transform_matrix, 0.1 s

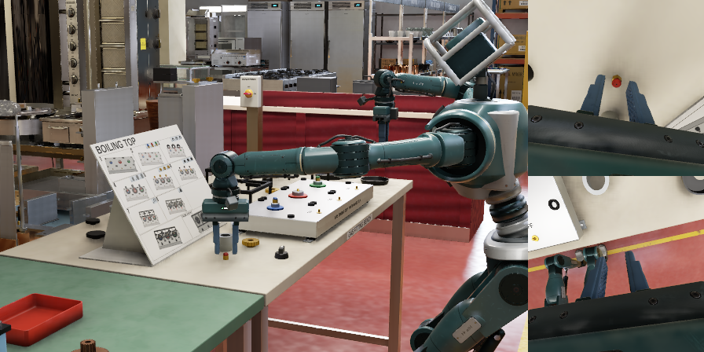R 384 -362 1009, -1 -1 -100, 0 -100 1, 27. L 545 508 847, 0 0 -100, 92 39 0, 32. Base. Camera -252 2116 1362, 39 -90 -18, -92 -40 0
right matrix: 1.000 -0.004 -0.009 0.384 -0.004 -1.000 -0.012 -0.362 -0.008 0.012 -1.000 1.009; gripper: 0.027
left matrix: -0.389 0.921 -0.001 0.545 0.921 0.389 0.003 0.508 0.003 0.000 -1.000 0.847; gripper: 0.032
base: 0.000 0.000 0.000

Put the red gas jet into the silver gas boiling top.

left matrix: -0.389 0.921 -0.001 0.545 0.921 0.389 0.003 0.508 0.003 0.000 -1.000 0.837; gripper: 0.008
